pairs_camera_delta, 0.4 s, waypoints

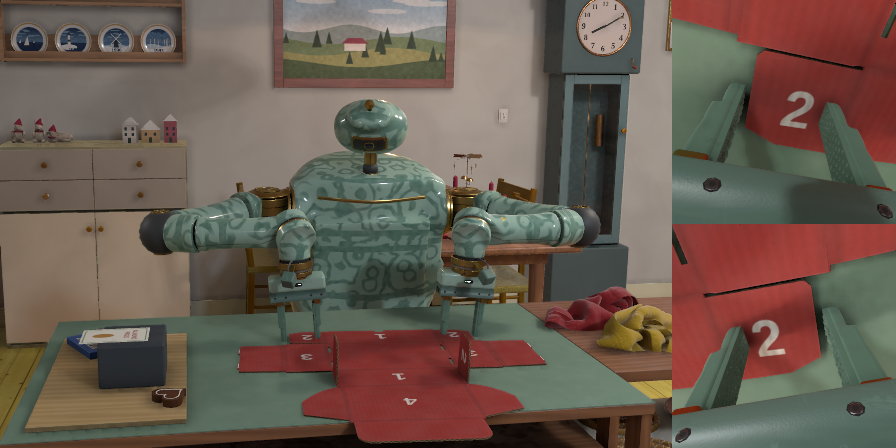R -72 221 1742, 6 98 17, -99 8 -10, 56. L 255 217 1774, -9 98 16, -99 -8 -11, 56. Base. Camera 545, 1 -98 -18

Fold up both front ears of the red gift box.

R: position x=+7 y=+2 z=+2 rotation rx=+0.5 ry=+0.6 rz=-0.6 grip=+1 | L: position x=-7 y=+3 z=-1 rotation rx=+0.1 ry=+0.2 rz=+0.4 grip=+1 | base forward=+0 left=+0 turn_left=+0.0
